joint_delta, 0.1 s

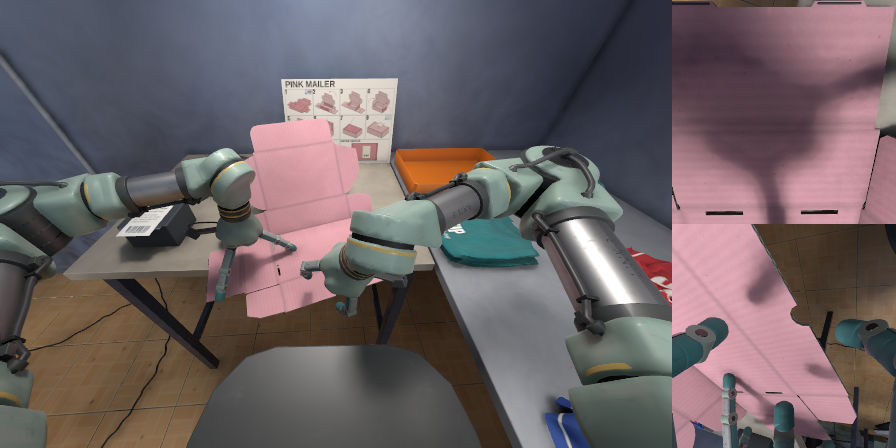R joints 96 21 -89 139 -143 103 127, 375 -1 893, 37 25 -90, -75 65 -12, 88, tips 0 -54 147, 44 25 146, -44 26 147. L joints 93 41 -91 109 -129 119 77, 463 211 854, -3 11 -99, 66 75 6, 142, tips 0 109 127, 96 -55 129, -100 -58 124. Torso joints 251. Base. Camera 107 -2 1294, 74 -2 -67, -2 -100 0

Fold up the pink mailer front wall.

R503432433481424546541493t500504500i497499500m503498500 L506480468486489523494500i500500500m515510512 B500500500
